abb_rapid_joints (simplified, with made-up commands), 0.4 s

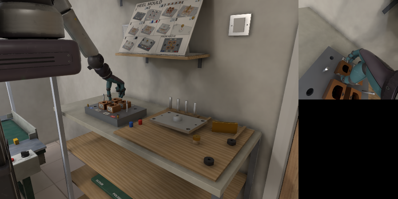R joints -72 73 -29 93 39 -6 17, 456 372 87, 0 -2 -100, 98 19 0, 57, tips 15 11 125, 23 83 126, 6 83 126, -10 40 65, -21 39 59. Torso joints 875. Base. Camera -9 -557 380, 58 76 -29, 80 -60 -1
MoveAbsJ [-71.9,72.8,-28.5,92.8,39.1,-5.9,17.4], v10, fine, tool0;
g_MoveTo 56.8;
Set_thumb [15.1,11.1,124.5];
Set_index [23.3,82.8,125.7];
Set_middle [6.2,82.9,125.8];
Set_ring [-9.9,40.1,64.5];
Set_little [-21.5,38.8,59.2];
Set_torso [875.2];
Set_base [0.0,0.0,0.0];

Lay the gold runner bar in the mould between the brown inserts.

MoveAbsJ [-72.5,70.9,-29.3,94.1,38.9,-5.0,17.2], v40, fine, tool0;
Set_thumb [15.4,11.0,124.5];
Set_index [23.4,83.2,125.7];
Set_middle [6.2,83.4,125.8];
Set_ring [-9.9,40.2,65.9];
Set_little [-21.2,38.8,59.3];
Set_base [-0.1,-0.2,0.0];
